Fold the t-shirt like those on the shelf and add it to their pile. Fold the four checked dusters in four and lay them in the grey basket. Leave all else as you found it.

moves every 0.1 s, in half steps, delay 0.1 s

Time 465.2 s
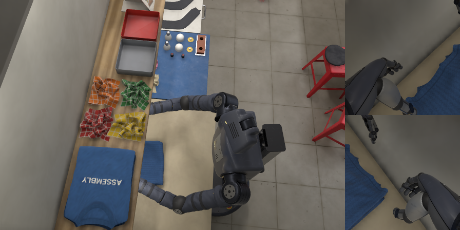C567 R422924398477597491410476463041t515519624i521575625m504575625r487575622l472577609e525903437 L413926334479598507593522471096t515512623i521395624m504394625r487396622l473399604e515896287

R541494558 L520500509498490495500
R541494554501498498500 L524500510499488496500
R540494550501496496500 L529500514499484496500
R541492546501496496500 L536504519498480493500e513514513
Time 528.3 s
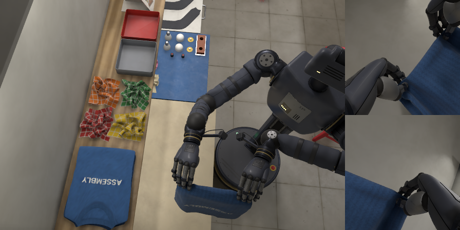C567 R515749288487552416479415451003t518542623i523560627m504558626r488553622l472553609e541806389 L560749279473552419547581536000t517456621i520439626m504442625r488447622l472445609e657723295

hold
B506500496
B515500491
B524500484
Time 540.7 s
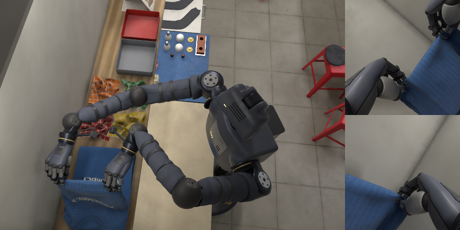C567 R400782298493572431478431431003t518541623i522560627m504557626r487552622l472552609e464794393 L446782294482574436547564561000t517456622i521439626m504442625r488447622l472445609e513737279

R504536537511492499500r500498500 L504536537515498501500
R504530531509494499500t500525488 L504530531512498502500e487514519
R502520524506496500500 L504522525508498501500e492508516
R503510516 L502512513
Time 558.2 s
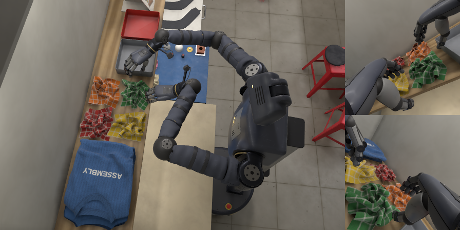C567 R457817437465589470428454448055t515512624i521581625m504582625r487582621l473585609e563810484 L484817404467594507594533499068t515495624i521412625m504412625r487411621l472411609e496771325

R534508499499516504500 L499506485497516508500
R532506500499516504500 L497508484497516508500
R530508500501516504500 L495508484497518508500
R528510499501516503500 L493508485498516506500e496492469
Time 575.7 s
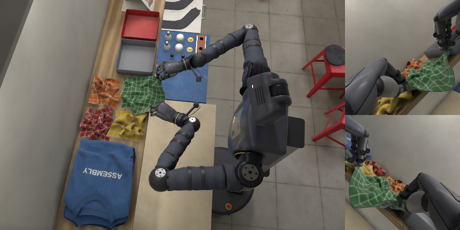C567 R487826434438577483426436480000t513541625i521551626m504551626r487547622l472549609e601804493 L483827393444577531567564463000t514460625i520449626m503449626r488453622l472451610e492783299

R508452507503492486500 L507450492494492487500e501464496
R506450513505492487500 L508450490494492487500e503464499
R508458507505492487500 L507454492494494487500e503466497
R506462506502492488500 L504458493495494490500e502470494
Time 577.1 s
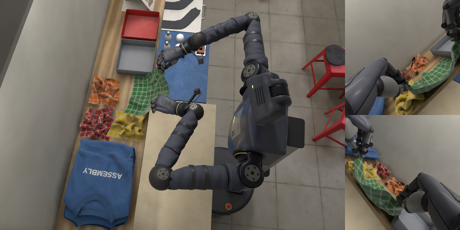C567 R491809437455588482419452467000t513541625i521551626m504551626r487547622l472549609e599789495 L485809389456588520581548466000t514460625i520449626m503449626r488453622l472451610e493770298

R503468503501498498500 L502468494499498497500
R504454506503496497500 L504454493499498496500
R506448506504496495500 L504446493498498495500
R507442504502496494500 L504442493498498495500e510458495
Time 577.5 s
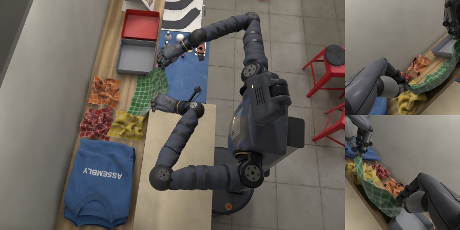C567 R491803438457588482418453466000t513541625i521551626m504551626r487547622l472549609e599789495 L486803388457588519582547466000t514460625i520449626m503449626r488453622l472451610e494766297

R506442506502496494500 L504442493498498495500
R506446506502498494500 L504446493498498495500
R505454504502498494500 L505454491498498495500
R506466502501498496500 L504466493
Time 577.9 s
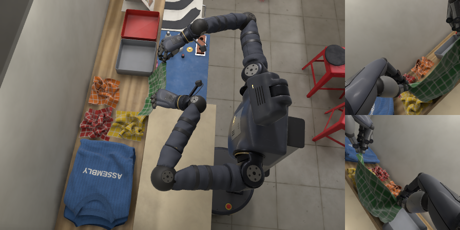C567 R493790440461590482417457463000t513542625i521551626m504551626r487547622l472549609e594789495 L487791387460590516584543467000t514460625i520449626m503449626r488453622l472451610e496759295

R506478502501498496500 L504478495499498497500
R508492503 L506492496
R508504503503500499500 L510504497499500497500
R510514501 L510514497
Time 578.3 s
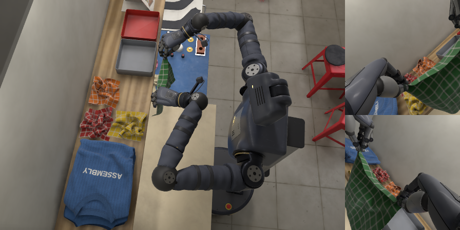C567 R494785440464592483417460462000t513542624i521551626m504551626r487547622l472549609e591789495 L488785385462591515585541467000t514460625i520449626m503449626r488453622l472451610e497756295

R511520499501500498500 L510520497501500498500
R508522501 L507524498
R504526499 L505524498
R503530499 L503528499498500499500
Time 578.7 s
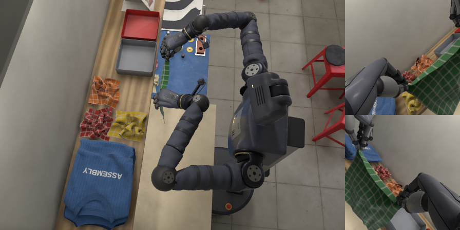C567 R496789441465592484416461461000t513542624i521551626m504551626r487547622l472549609e595788496 L490789385463592515586540467000t514460625i520449626m503449626r488453622l472451610e496758295

R500532500 L500534500
R500538500 L500540500e497512503
R500544500 L502544501
R500550500 L502550501
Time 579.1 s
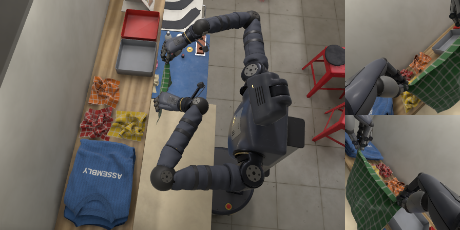C567 R496797441465592484416461462000t513542624i521551626m504551626r487547622l472549609e599786496 L490797385464592514586539467000t514460625i520449626m503449626r488453622l472451610e495761296

R500556500 L500556500
R500560500499502502500 L501560498502500501500
R501564498 L501564498
R503568499 L500568500e496534511
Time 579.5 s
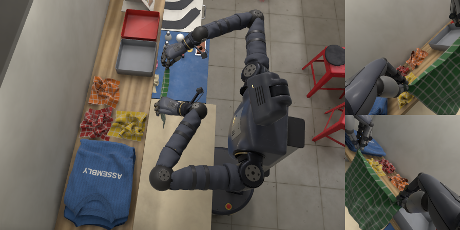C567 R496809441464592484416461462000t513542624i521551626m504551626r487547622l472549609e603784495 L490809385463592515586539467000t514460625i520449626m503449626r488453622l472451610e493768297

R502570501 L500570500e496534507
R500572500 L500572500e498540512
R500574500499502502500 L500574500499500502500e496544507
R500574500 L500574500e497544509
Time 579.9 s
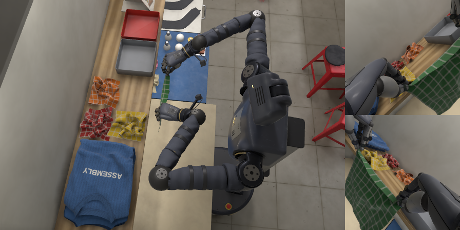C567 R497824441464592484416460462000t513542624i521551626m504551626r487547622l472549609e604785495 L490825385463592515586540467000t514460625i520449626m503449626r488453622l472451610e492777299

R500574500 L501574498
R500572500 L501572498
R500572500500502500500 L500572500502500501500e503542510
R500570500 L502572501e504538512
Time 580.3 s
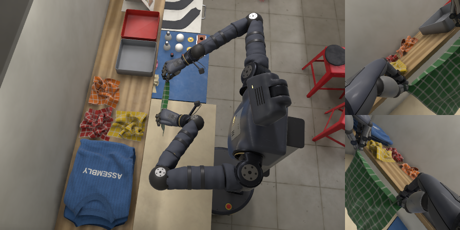C567 R496841441463591483416459463000t513542624i521551626m504551626r487547622l472549609e603790495 L490841385462591515585540467000t514460625i520449626m503449626r488453622l472451610e492787300

R502570501499502502500 L501570498e507542511
R501566498 L501566498499500502500e506540508
R501560498 L500560500e506536508
R500554500 L500556500e506534506
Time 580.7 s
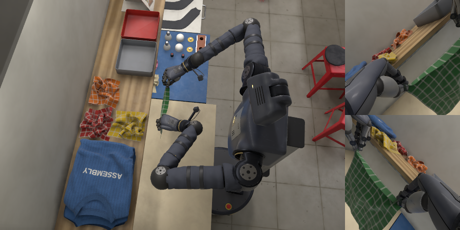C567 R497856440462591483416459464000t513542624i521551626m504551626r487547622l472549609e602799494 L490857385461591515585541467000t514460625i520449626m503449626r488453622l472451610e493796302

R500552500 L501552498e507532504
R500546500 L502546501502500501500
R500540500499502502500 L502540501e511536499
R500534500 L500532500e511538491
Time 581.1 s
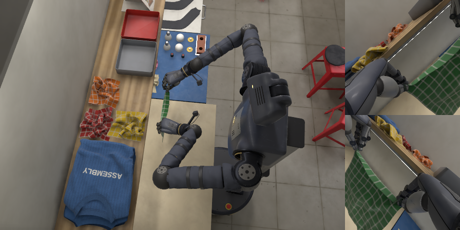C567 R496868440462591483416458464000t513542624i521551626m504551626r487547622l472549609e601807492 L490868385461591515585542467000t514460625i520449626m503449626r488453622l472451610e495803304

R502526501 L501526498e510532491
R500512500 L501514498e506518494
hold
R500500500
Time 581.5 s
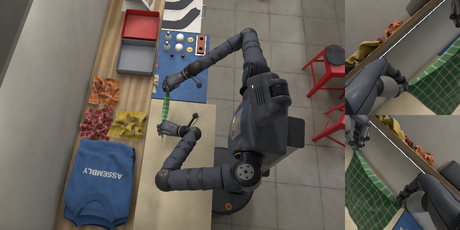C567 R497874441461591483416458465000t513542624i521551626m504551626r487547622l472549609e602811490 L491874385461591516585542467000t514460625i520449626m503449626r488453622l472451610e497810302

hold
hold
hold
L498500499
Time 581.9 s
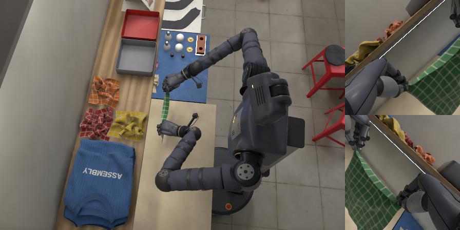C567 R497874441461591484416458465000t513542624i521551626m504551626r487547622l472549609e602811490 L490874385461591516585542467000t514460625i520449626m503449626r488453622l472451610e497810302

hold
hold
hold
hold
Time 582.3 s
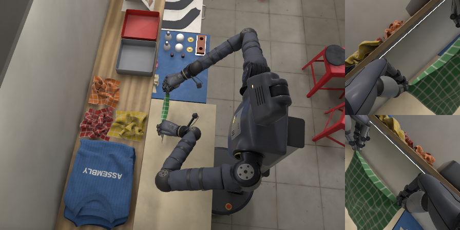C567 R497874441461591484416458465000t513542624i521551626m504551626r487547622l472549609e602811490 L490874385461591516585542467000t514460625i520449626m503449626r488453622l472451610e497810302

hold
R500516500 L501516498
R502536501500502500500 L501534498
R504546501 L503544499
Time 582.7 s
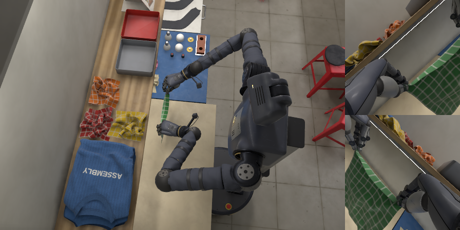C567 R497875441461591484416458465000t513542624i521551626m504551626r487547622l472549609e602812490 L490875385461591516585542467000t514460625i520449626m503449626r488453622l472451610e497810302

R504546501500502500500 L505548498
R510544501 L511546498e521544494
R517542499499502502500 L516540495499500502500
R526538498 L525538494501500503500
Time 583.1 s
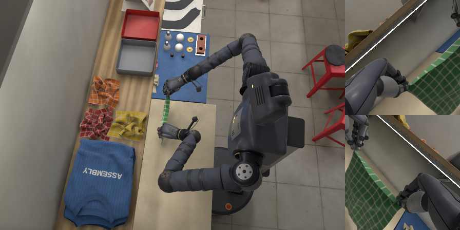C567 R498885441461591484416458466000t513542624i521551626m504551626r487547622l472549609e603819487 L491885385461591516585542467000t514460625i520449626m503449626r488453622l472451610e501818302

R535536497501502503500 L534536495503500503500e526544498
R539536498501502504500 L540536495501500504500e532552494
R539538498499502504500 L540536495501500504500e532548498
R537538496499502504500 L537538496e535546497
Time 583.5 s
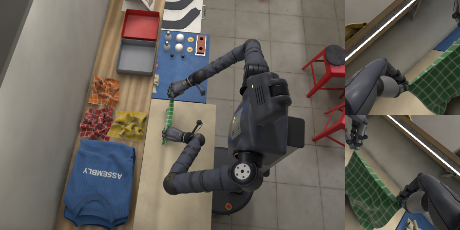C567 R505893441459590484416456468000t513542624i521551626m504551626r487547622l472549609e610825482 L498894383459590516583544467000t514460625i520449626m503449626r488453622l472451610e506828301

R537538496499502504500 L535540495501500503500e541550491
R537540498499502504500 L536542493501500504500e549556485
R537540496499502504500 L538542494502500505500e548550491
R540542495499502502500 L540542495e543540498
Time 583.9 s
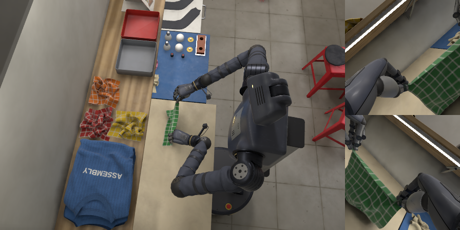C567 R513902440456588484417453469000t513542624i521551626m504551626r487547622l472549609e618830476 L506902383456588517582547468000t514460625i520449626m503449626r488453622l472451610e515839300

R541542497499502502500 L542540495501500503500e549542493
R541542497499502504500 L541540497501500503500e556544490
R539540496499502504500 L540540495501500504500e556540492
R537536496499502504500 L538538494502500505500
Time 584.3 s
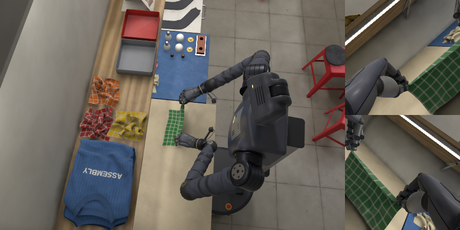C567 R522911439453587483418451471000t513542625i521551626m504551626r487547622l472549609e624834471 L515911382454587518581549469000t514460625i520449626m503450625r488453622l472451610e526849298

R537536496e523516470 L537536496
R539538496499502502500e522516472 L537536496501500503500
R539538496499502504500e517514476 L540536495501500503500
R539536496 L542536495501500503500e544522507
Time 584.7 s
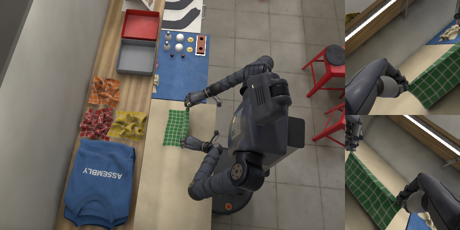C567 R530920438451586483419448473000t513542625i521551626m504551626r487547622l472549609e629837465 L523920381452585519580552469000t514460625i520449626m503450625r488453622l472451610e535854299

R540536495499502502500 L540536495501500503500e554524502
R542536495499502504500 L540536495501500503500
R539534496 L540534495501500503500
R535532495499500502500 L537532496501500503500
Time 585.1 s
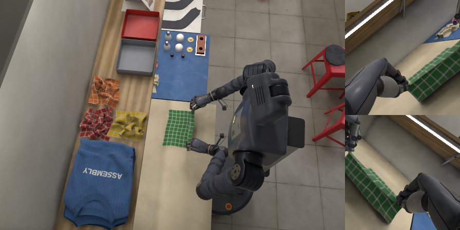C567 R539928437449584483420446474000t513541625i521551626m504551626r487547622l472549609e632840460 L532928380450584520578554470000t514460625i520449626m503450625r488453622l472451610e545859301

R530528498499500502500 L530528498
R526522498 L524522498499500502500
R520516498 L520516498
R511510498 L511510498
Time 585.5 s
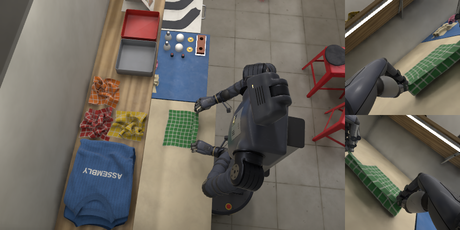C567 R546934436447583483421445474000t513541625i521551626m504551626r487547622l472549609e632842456 L539934379448583520577556470000t514460625i520449626m503450625r488453622l472451610e552861304

hold
hold
hold
R497498501499500502500
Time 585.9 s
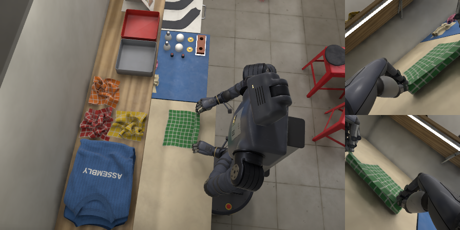C567 R547935436448583483421445474000t513541625i521551626m504551626r487547622l472549609e633842455 L541935379448583520577556470000t514460625i520449626m503450625r488453622l472451610e554862304

R497498501500502500500 L498498499
R496492501501502496500 L494492500499500496500
R489484501503502492500 L487486502497500490500
R485480501505502487500 L482480502496500488500
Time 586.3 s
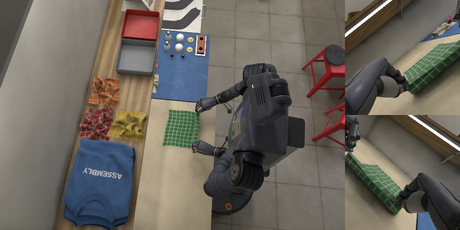C567 R547934436448584483420445475000t513541625i521551626m504551626r487547622l472549609e633842456 L540934379449584520578555470000t514460625i520449626m503450625r488453622l472451610e553861303

R483476501505502485500 L480476502494500487500
R480474502505504485500 L478474503493500485500e463486483
R476476502506504483500 L475476504493500483500e460486486
R476478502506502483500 L473480504493500483500
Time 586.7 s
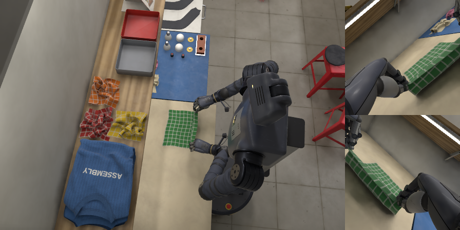C567 R543929436457589487414455475000t513542625i521551626m504551626r487547622l472549609e635838459 L536930379458589516583545468000t514460625i520449626m503450625r488453622l472451610e546859300

R476482502504500482500 L472482503493500483500
R473488504504500482500 L472486503495500484500
R471490505504500482500 L469490504496500482500
R467492504505500480500 L465494503494500481500
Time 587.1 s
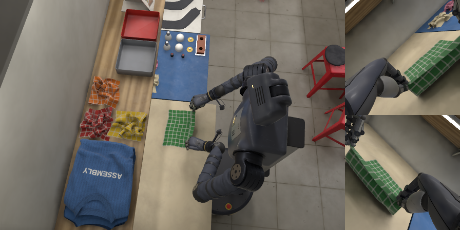C567 R538926437470595491409468474000t513542624i521551626m504551626r487547622l472549609e632836464 L531926380470595512588532466000t514460625i520449626m503450625r488453622l472451610e539856297

R465494503505500479500 L463494504494500481500e465480497
R465494503505500480500 L460494505494500479500e463478498
R465494505503498480500 L458494505494500479500e465478497
R463496504503498478500 L459496503494500479500
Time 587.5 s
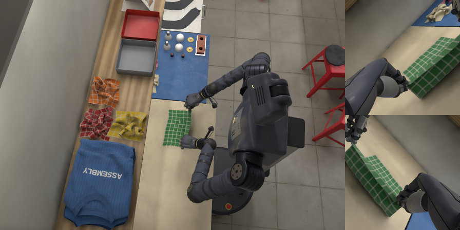C567 R531925438484599494405483474000t513542624i521551626m504551626r487547622l472549609e623835470 L523925381485599508592517465000t514459625i520449626m503450625r488453622l472451610e532852296

R462498506503500478500 L460498505496500480500
R465502505503500480500 L461504504496502480500
R465508505503500480500 L461510504494502479500
R464516507503500480500 L458516505494500479500
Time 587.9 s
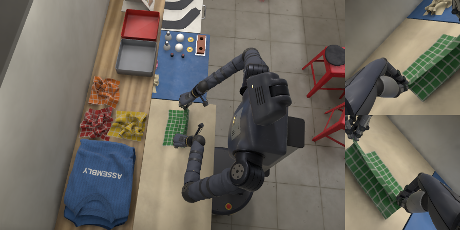C567 R524924439500600496404499473000t513542624i521551626m504551626r487547622l472549609e608834476 L515925382501600504593501464000t514459625i520449626m503450625r488453622l472451610e526848296

R464522507503500480500 L460522505496498480500e476482519
R465524505503500480500 L461524504496498482500
R467524504504500482500 L463526502495500484500
R469524504503500484500 L467526504495500484500
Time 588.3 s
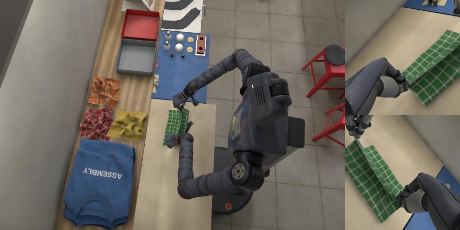C567 R517929440516599497405515473000t513542624i521551626m504551626r487547622l472549609e595837475 L507929384516599501592485465000t514459625i520449626m503450625r488453622l472451610e521844300

R472526503503500484500 L468526502495500484500
R472528503503500484500 L470528502497500484500
R473528504503500484500 L470530500496500486500
R478524503504500489500 L475526500496500488500
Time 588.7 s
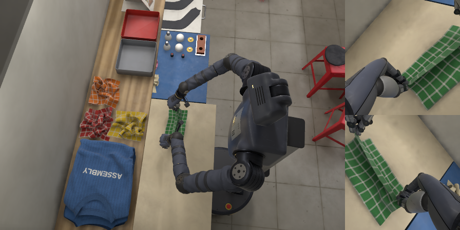C567 R511935441528596499407527474000t513542624i521551626m504551626r487547622l472549609e584841470 L500935385529596498590472465000t514459625i520449626m503450625r488453622l472451610e519843306

R484518503503502491500 L481520500496500492500
R493508502 L492512499497500497500
L499504497
hold
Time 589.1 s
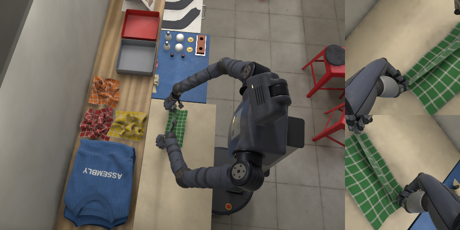C567 R507939441536593500410535475000t513542624i521551626m504551626r487547622l472549609e577843465 L496939385535593496587466466000t514459625i520449626m503450625r488453622l472451610e519842312

hold
R496506501 L496508499
R493514502501500498500 L494514500499500497500
R491518501501498496500 L492518499
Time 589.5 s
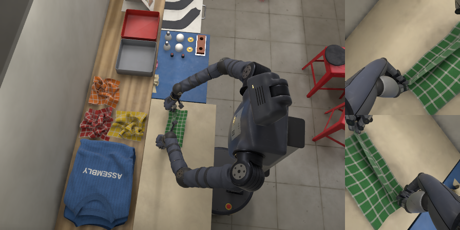C567 R507939441535594501410534475000t513542624i521551626m504551626r487547622l472549609e576843465 L496939385535594496588466466000t514459625i520448626m503450625r488453622l472451610e520843312

R489518501501498496500 L492520499497500497500
R492514499501500496500 L494518500497500497500
R496512501t504522491 L496512501499500497500m501505497
Rt504513494i500492496m501498497r500505500l499505500 L499508497t503484493i500509496m501500498r499495500l499495500
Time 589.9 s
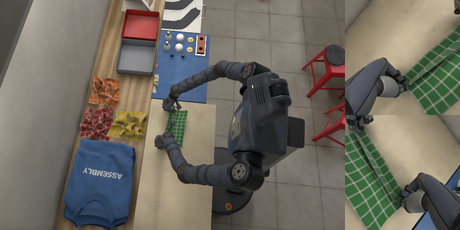C567 R505943441538592501411537475000t513542624i521551626m504551626r487547622l472549609e572845461 L494943385538593495587463466000t514459625i520449626m503450625r488453622l472451610e521843317

R500502500t503497499i500506500m500508499r500510500l499512501 L501504498t502501498i501495500m500490500r500490500l499489501
Rt502485500i500513500m500516500r500518500l500518500 Lt501513499i501485500m500487500r499478502l500483500
Rt502482501i499516500m500514500r500513500 Lt501516500i500483500m500484501r500485500
Rt501484501i500513499m500510500r501509500 Lt500515501i500487499r500489499
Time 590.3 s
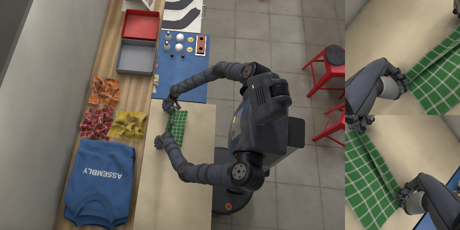C567 R505944442538592502411537475003t515540623i521556626m504558625r487556622l471560610e572845461 L494944385538592495586462467003t515461624i521444626m504443625r487443622l471441610e522843318

Rt500494500i500506499m500503499r500506500l501505500 Lt500506500i500495499l501494499
Ri500501500r500504500 Lt500501500
hold
Li500501500l500499500
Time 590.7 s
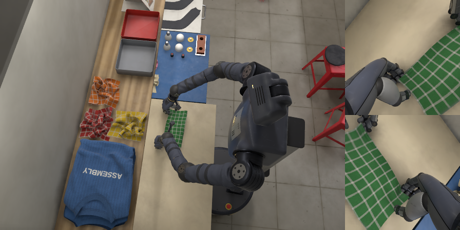C567 R505944442538592502411537475027t515526624i521568625m504568625r487567622l473569610e572845461 L494944385538592495586462467027t515474624i521432625m504433625r487432621l472431609e522843318

hold
R500498500 L500498500
R500496500
R500496500 L500496500
R500496500t500498500i500502500m500502500r500503500l500502500 L500494500t500503500i500497500m500497500r500498500l500497500
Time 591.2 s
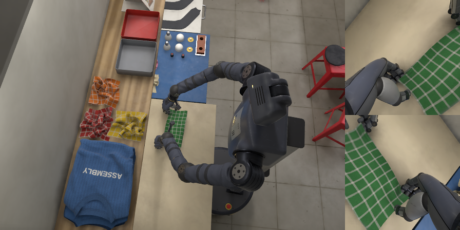C567 R505943442538592502411537475027t515526624i521567626m504568625r487568622l473570610e572845461 L494944385538592495586462466026t515474624i521433625m504432625r487432621l472430609e522843318

R498492499 L498492499m500498500
R498486499499498502500 L497488497501500503500t500502500l500498500
R497480501500498506500 L497480497502500507500e484490478
R497474503499498508500 L496474494501500509500
